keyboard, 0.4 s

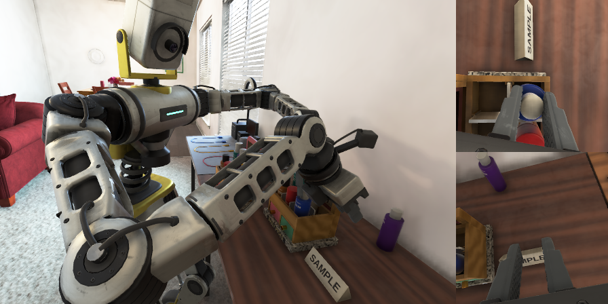R 248 237 368, 64 75 19, 27 1 -96, 23. L 237 301 552, 2 91 -41, -100 0 -5, 23. Base. Camera 473, 2 33 94, 100 -5 0

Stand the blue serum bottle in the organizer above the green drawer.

L> f15 x6
